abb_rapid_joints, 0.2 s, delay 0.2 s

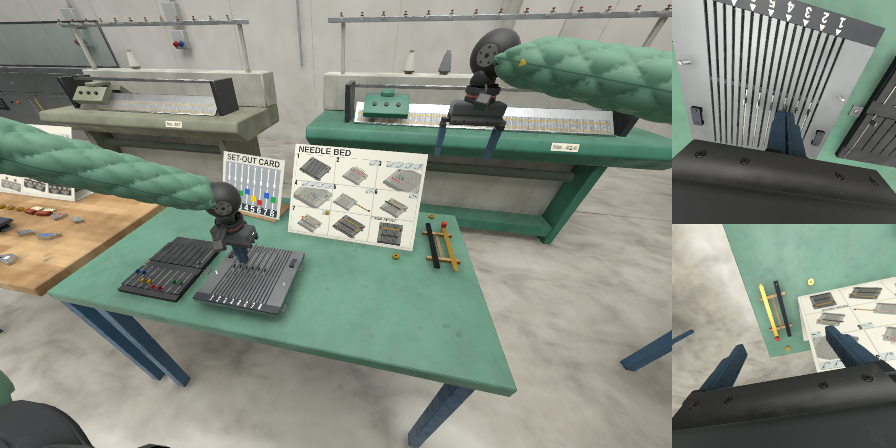R joints 108 41 -92 95 -76 98 -125, 803 -184 369, 0 0 -100, 0 100 0, 110. L joints -40 119 21 129 92 -58 54, 578 392 85, 3 1 -100, 0 100 1, 1. Torso joints 667. Base. Head 12 37. Camera 148 20 590, 78 16 -60, 20 -98 0
T_ROB_R: MoveAbsJ [108.2,41.0,-91.9,95.4,-75.7,98.5,-124.8], vmax, fine, tool0;
T_ROB_R: g_MoveTo 110.0;
T_ROB_L: MoveAbsJ [-39.8,119.4,20.5,128.8,92.0,-57.7,54.0], vmax, fine, tool0;
T_ROB_L: g_MoveTo 0.8;
Set_torso [666.8];
Set_base [0.0,0.0,0.0];
Set_head [11.6,36.6];

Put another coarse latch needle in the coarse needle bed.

T_ROB_R: MoveAbsJ [108.2,41.0,-91.9,95.5,-75.7,98.5,-124.7], vmax, fine, tool0;
T_ROB_L: MoveAbsJ [-46.9,128.0,26.3,131.0,90.1,-52.6,64.9], vmax, fine, tool0;
T_ROB_L: g_MoveTo 0.0;
